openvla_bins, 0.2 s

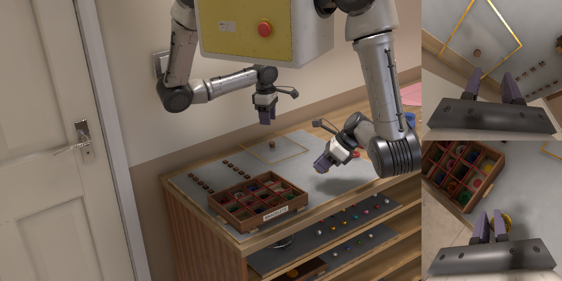R 339 79 1536, -58 67 45, 26 -37 89, 13. L 203 -79 1777, 10 90 43, -45 43 -79, 40. Base. Camera 864, -11 -90 -43

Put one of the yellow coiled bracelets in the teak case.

95 141 112 122 128 130 20 128 128 128 128 128 128 109 128 128 128
